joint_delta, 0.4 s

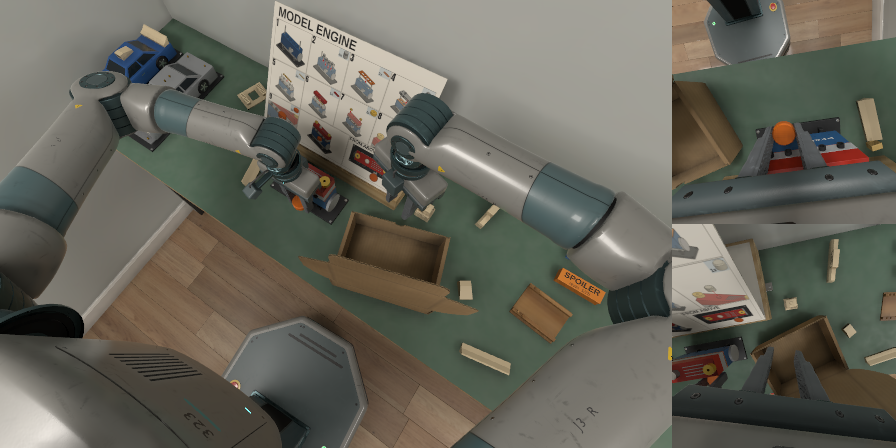R joints 91 29 -95 109 -91 85 104, 558 -91 1041, 0 0 -100, -40 -92 0, 38. L joints 68 36 -85 118 -110 91 77, 498 135 927, 1 0 -100, 9 100 0, 39. Torso joints 812. Base. Camera 269 -159 1698, 27 23 -94, 50 -86 -7

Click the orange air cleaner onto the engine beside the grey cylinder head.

R500500500499500500499500 L500499500498501500498516 B500500500
